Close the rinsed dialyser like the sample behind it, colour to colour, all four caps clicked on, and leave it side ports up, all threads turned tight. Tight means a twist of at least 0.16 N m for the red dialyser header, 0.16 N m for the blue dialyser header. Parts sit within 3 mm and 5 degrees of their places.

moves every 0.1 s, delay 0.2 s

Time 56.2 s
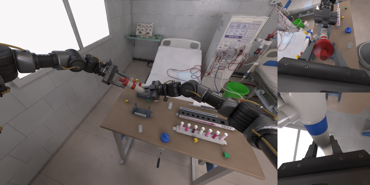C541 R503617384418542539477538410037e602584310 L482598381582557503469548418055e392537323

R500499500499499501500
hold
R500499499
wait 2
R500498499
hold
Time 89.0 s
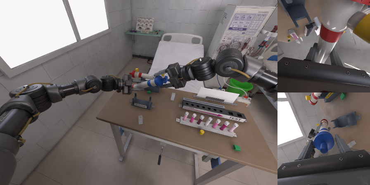C541 R525586370430557543557581484065e623555302 L508605384594525522498438579037e396576325

R501500500536470477500 L500500499494505504500
R500499499537470477500 L500500499494505503500
R500499499537470477500 L500500498494505503500
R500500499536470477500e499486499 L500499498495505504500
R500499500536469477500 L500499498494505504500
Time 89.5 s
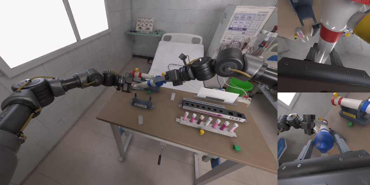C541 R526586370430557543568534565065e623549302 L508606384594534510510448585037e400571328

R500500500536470477500 L499500499494504504500
R500500500537470477500 L500500499494504504500
R500499499536470477500 L500499499495505504500
R501499499536470477500 L500500499495505504500
R500500500534471478500 L500499499495505503500
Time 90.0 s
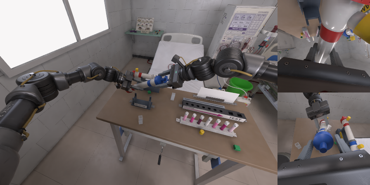C541 R526586370431558543519457588065e623543301 L508606383591541498520458589037e406566331

R500500500521482486500 L500499499496503502500
R500499500508493495500
L499499499
hold
R500500499500500500485
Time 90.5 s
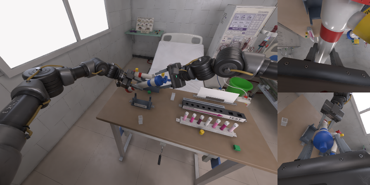C541 R526586370431558543472424558065e623539301 L508606383589545489528466590037e411562333

hold
R500500500
hold
R500499500498503502500
R500499499485513510494e500501500 L500499500503498498500
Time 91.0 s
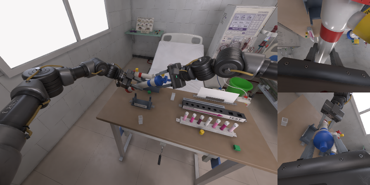C541 R526586370431558543472424558055e622539301 L507606383589545489528466590037e411562333

R500499500472524518500 L501499500505496497500
R499499500465529522500 L500499500506495496500
R499500500464530523500 L500499500506496496500
R499500500464531523500 L500500501506496496500
R500500499465530523500 L501499500506496496500
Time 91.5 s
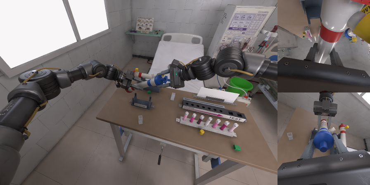C541 R526586370431558543507447584055e623541301 L508606383591541496522460589037e407565332

R500499499465530523500 L500499500507496497500
R499500499464530523500 L500499500507496497500
R499499500464530523500e500508501 L500499500506496496500
R499499500463530524500 L500499500507496496500
R499499500464530524500 L500499500507496496500
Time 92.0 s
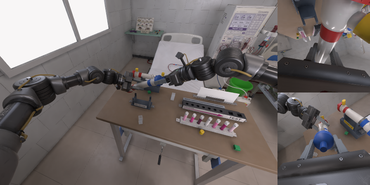C541 R525586370430558543566528570055e623549302 L508606384593534510510449585037e400571328

R499500500464530524500 L500499500507496496500
R500499500464530524500 L500499500506496496500
R500499500464531524500 L500499500506496496500e495507496
R500499500464530523500 L500499500506497496500
R500499500464530524500 L500498500506496496500
